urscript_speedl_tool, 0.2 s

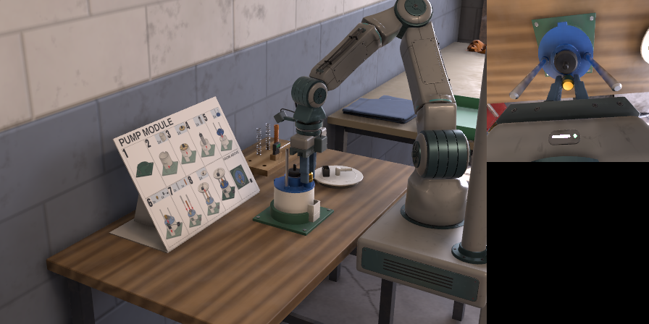R 159 681 1595, 1 100 0, 55 -1 84, 23. Base. Camera 808, 0 37 93, 100 1 0

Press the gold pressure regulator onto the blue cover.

speedl(in_tool([-0.002, 0.002, -0.002, 0.02, 0.01, 0.00]), a=5)
rq_move(225)
set_base([0.000, 0.000, 0.00])
